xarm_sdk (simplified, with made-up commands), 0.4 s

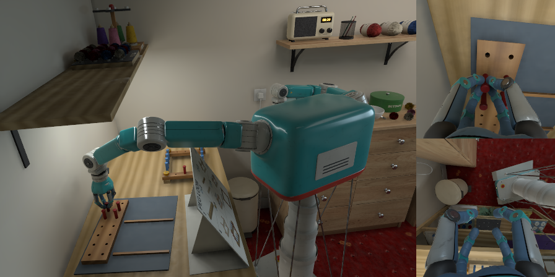R 367 -136 147, -2 1 -100, -50 87 2, 40, tips 0 -27 123, 27 0 123, 0 26 123, -26 0 123. L 314 757 59, 0 0 -100, 41 -91 0, 9, tips 0 11 124, 12 0 124, 0 -12 124, -11 0 124. Base. Camera -718 775 792, 81 -38 -44, -45 -89 -5
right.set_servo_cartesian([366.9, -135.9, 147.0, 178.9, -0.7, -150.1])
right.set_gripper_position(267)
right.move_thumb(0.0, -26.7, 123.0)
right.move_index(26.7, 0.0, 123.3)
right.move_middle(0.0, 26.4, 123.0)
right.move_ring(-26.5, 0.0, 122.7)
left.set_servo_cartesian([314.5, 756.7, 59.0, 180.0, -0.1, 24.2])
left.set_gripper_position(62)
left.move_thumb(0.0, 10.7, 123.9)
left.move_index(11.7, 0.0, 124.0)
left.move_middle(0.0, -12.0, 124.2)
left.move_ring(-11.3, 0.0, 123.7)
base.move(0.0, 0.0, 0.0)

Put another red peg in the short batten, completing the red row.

right.set_servo_cartesian([366.8, -135.8, 147.0, 178.8, -0.8, -150.2])
right.set_gripper_position(268)
right.move_index(26.8, 0.0, 123.2)
right.move_middle(0.0, 26.3, 123.0)
right.move_ring(-26.9, 0.0, 122.9)
left.set_servo_cartesian([315.2, 754.7, 90.3, 180.0, -0.1, 24.2])
left.set_gripper_position(0)
left.move_thumb(0.0, -4.4, 113.8)
left.move_index(-9.5, 0.0, 109.5)
left.move_middle(0.0, 10.2, 108.8)
left.move_ring(9.0, 0.0, 109.4)
